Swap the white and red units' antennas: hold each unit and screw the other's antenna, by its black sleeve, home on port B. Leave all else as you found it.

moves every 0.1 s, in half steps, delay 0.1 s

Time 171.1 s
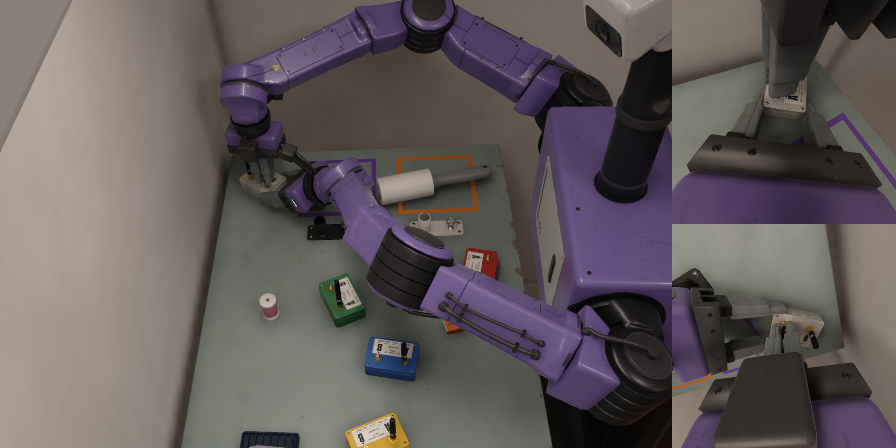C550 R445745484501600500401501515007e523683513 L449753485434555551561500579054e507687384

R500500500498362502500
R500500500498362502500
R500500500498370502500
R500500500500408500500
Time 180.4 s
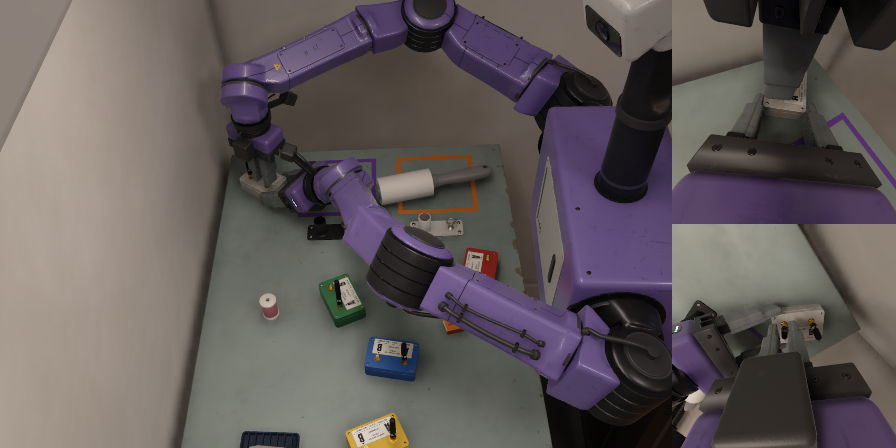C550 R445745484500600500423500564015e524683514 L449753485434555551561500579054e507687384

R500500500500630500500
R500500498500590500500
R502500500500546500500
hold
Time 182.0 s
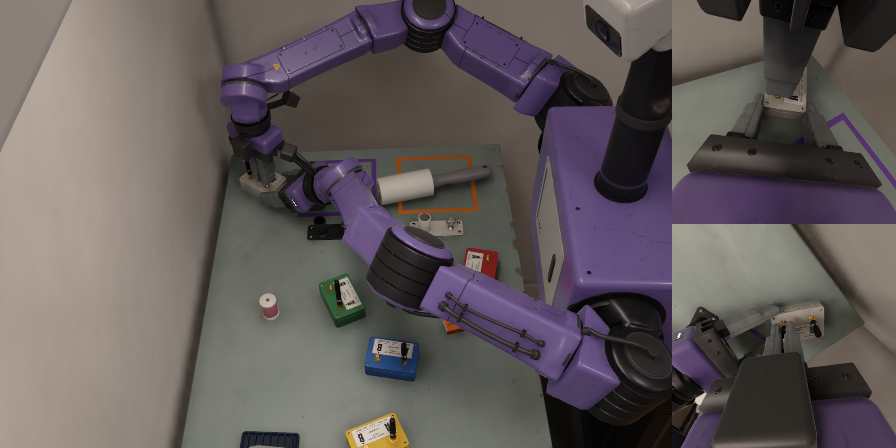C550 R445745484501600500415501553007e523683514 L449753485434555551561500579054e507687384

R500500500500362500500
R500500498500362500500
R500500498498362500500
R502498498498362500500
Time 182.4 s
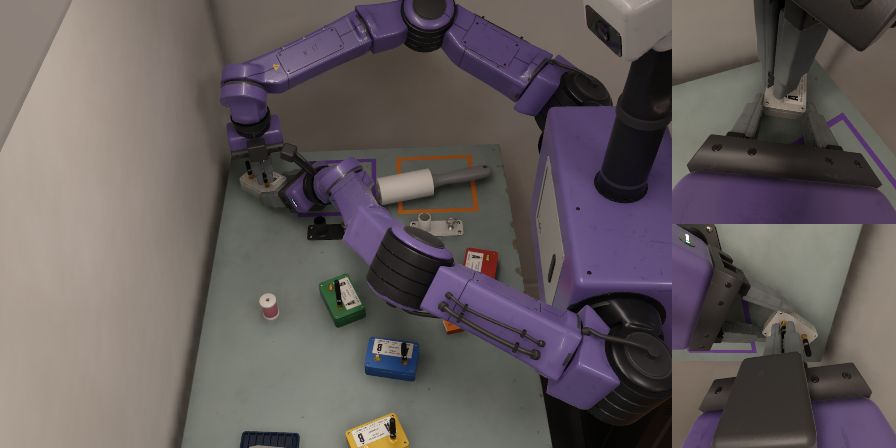C550 R445745484501600500404501473007e523683513 L449753485434555551561500579054e507687384

R502498500498370500500
R502498500498408500500
hold
R500500500500486500500
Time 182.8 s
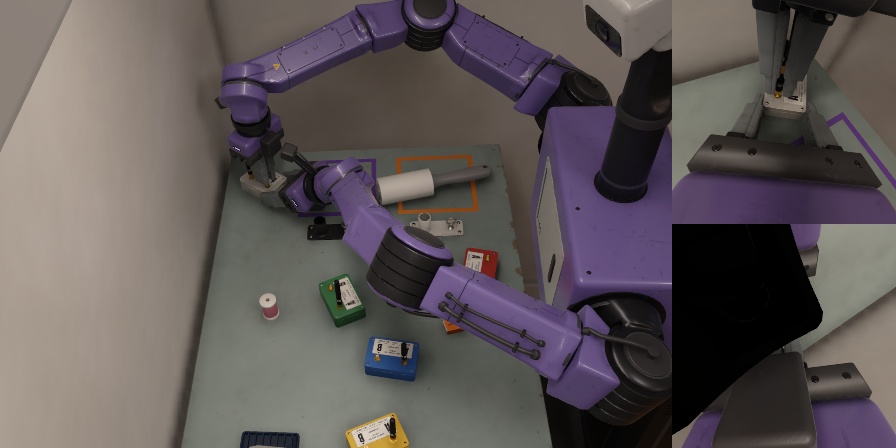C550 R445745484500600500443500418007e524682513 L449753485434555551561500579054e507687384

hold
hold
R500500500500546500510
R502500500500592500508
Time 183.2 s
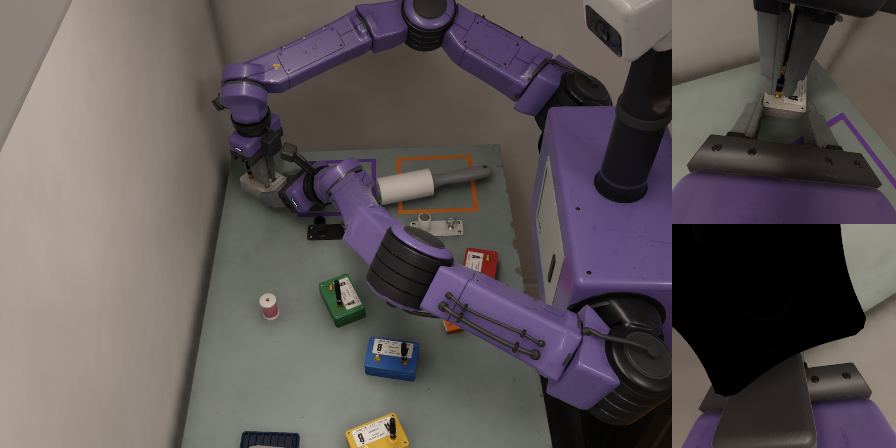C550 R445745484500600500444500417007e524682513 L449753485434555551561500579054e507687384

R502500500500628500500
R500498498500636500500
R500498498500638500500
R500498498500638500500
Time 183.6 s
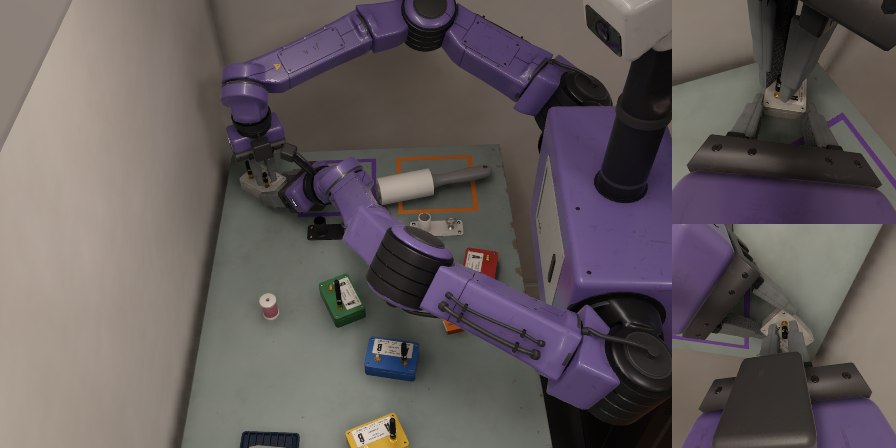C550 R445745484500600500403500475015e524682514 L449753485434555551561500579054e507687384

R500500500500638500500
R500500500500638498500
R500500500500638498500
R500500500500638498500
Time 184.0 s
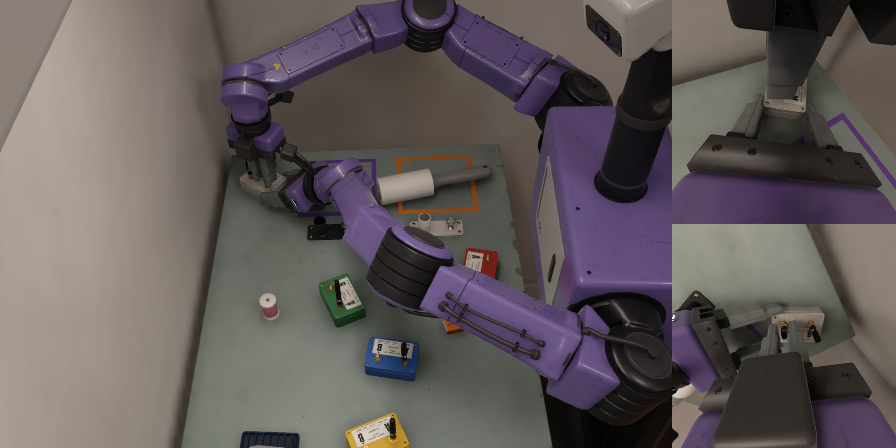C550 R445745484500600500417500555015e524683514 L449753485434555551561500579054e507687384

R502500500502638500500
R502500500502630500500
R502500500500592500500
R500500500
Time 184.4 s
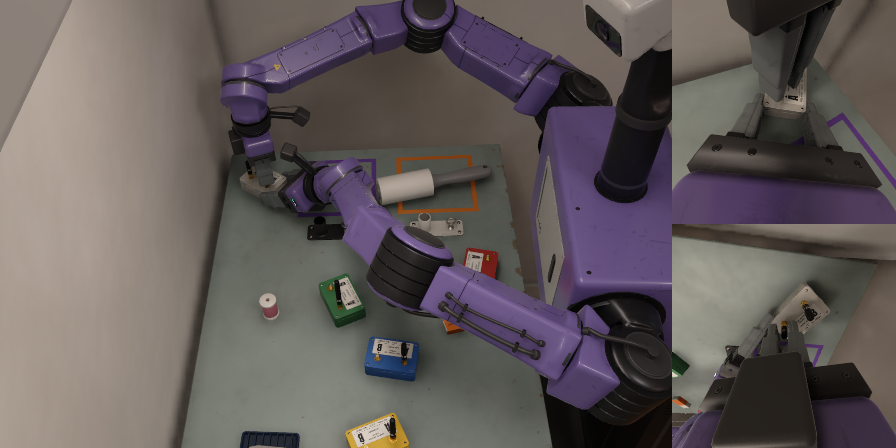C550 R446745484501600500482500598015e523684514 L449753485434555551561500579054e507687384

hold
R500498500500502500484
hold
hold
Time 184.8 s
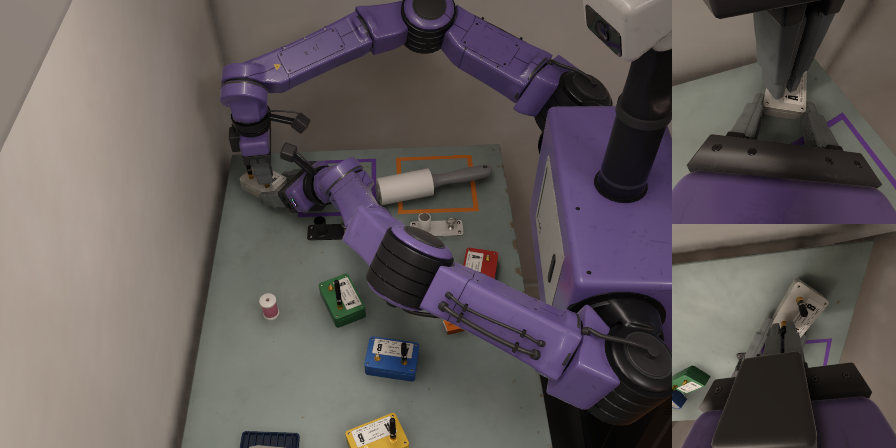C550 R445745484500600500494500600008e523684514 L449753485434555551561500579054e507687384

hold
R500500500500492500500
R500500500500454500500
R500500500500410500500
R500500500500376500500
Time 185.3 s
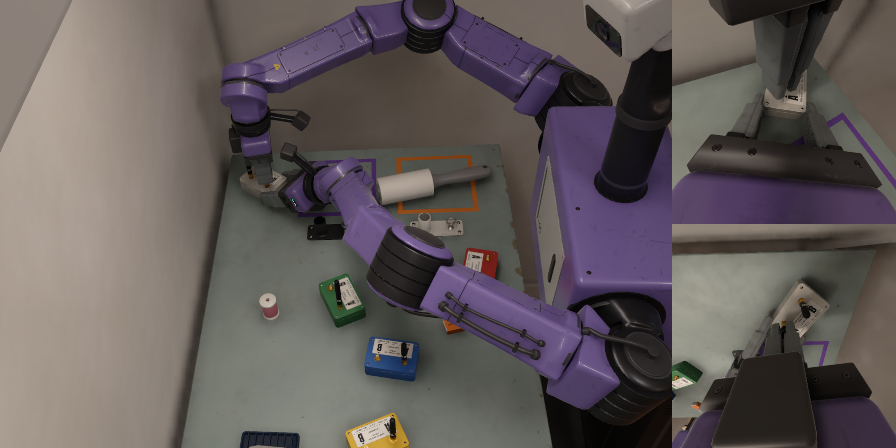C550 R445745484501600500480500598007e523684514 L449753485434555551561500579054e507687384

R500498500500366500500
R500498500500362500500
R500498500500362500500
R500500500498362500500
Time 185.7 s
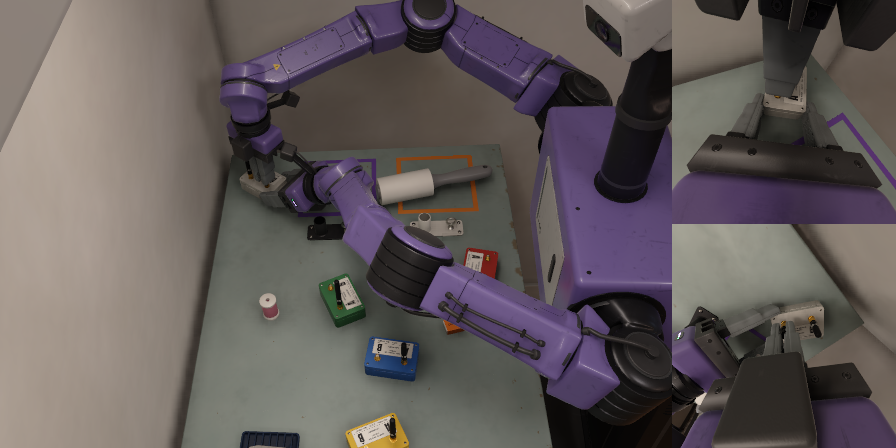C550 R445745484501600500415500553007e523683514 L449753485434555551561500579054e507687384

R500500500498362500500
R500500500500362500500
R500500500500362502500
R500498500500362500500
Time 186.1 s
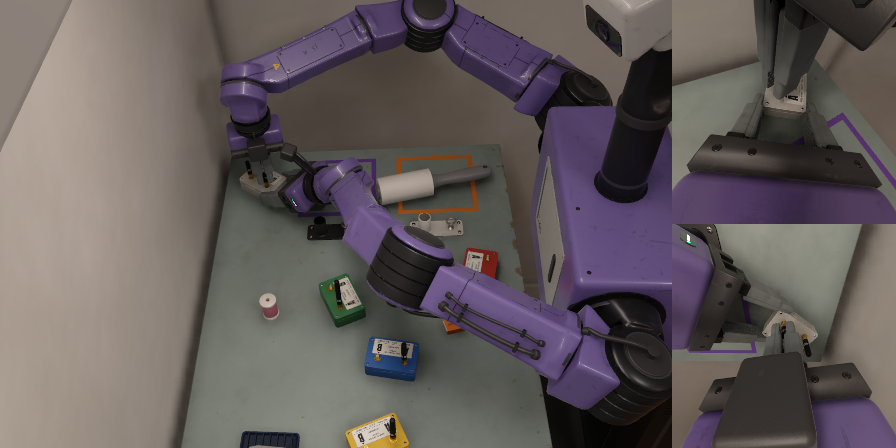C550 R445745484501600500404501473007e523683513 L449753485434555551561500579054e507687384

R500498500498370500500
R500498500500410500500
R500500500500454500500
hold
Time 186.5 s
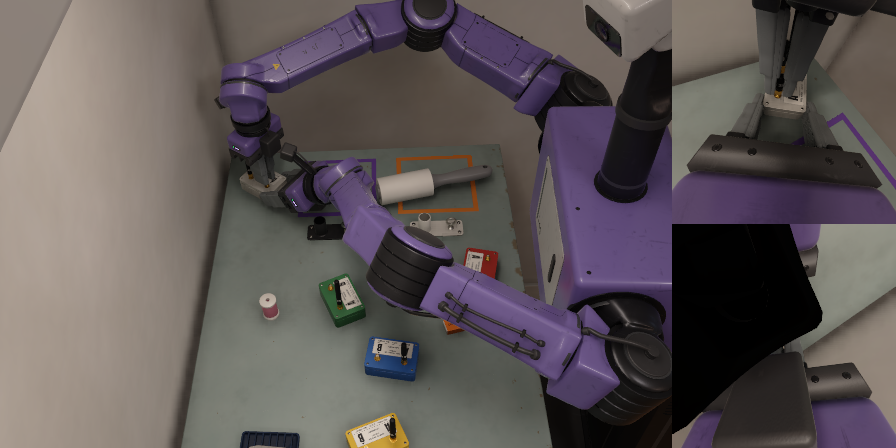C550 R445745484501600500443500418007e523682513 L449753485434555551561500579054e507687384

R500500500500496500500
hold
hold
R500498500500546500510
